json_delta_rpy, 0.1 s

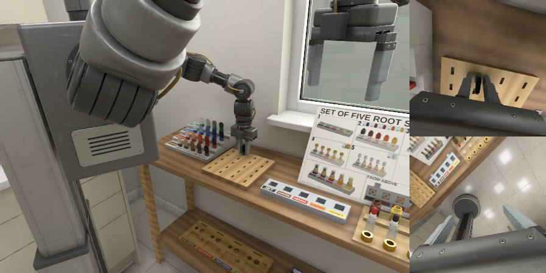R 430 -324 471, 0 0 -100, 0 -100 0, 110. L 584 253 37, 0 0 -100, 45 -89 0, 25. Base. Camera 54 -639 584, 33 85 -41, 92 -38 -6

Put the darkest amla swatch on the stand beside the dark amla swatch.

{"left": {"grip": 0.00}}
